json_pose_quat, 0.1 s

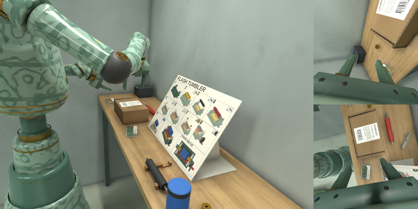R 435 -30 210, 1 34 -94, 100 1 1, 77. L 382 243 155, 85 25 -47, -48 -1 -88, 55. Base. Camera 167 -911 442, 38 86 -33, 92 -39 5
{"right": {"position": [0.435, -0.030, 0.210], "rotation": [0.119, -0.693, -0.699, -0.126], "gripper": 0.077}, "left": {"position": [0.382, 0.243, 0.155], "rotation": [0.432, -0.652, 0.556, -0.282], "gripper": 0.055}, "base": [0.000, 0.000, 0.000]}

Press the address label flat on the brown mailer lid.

{"done": true}
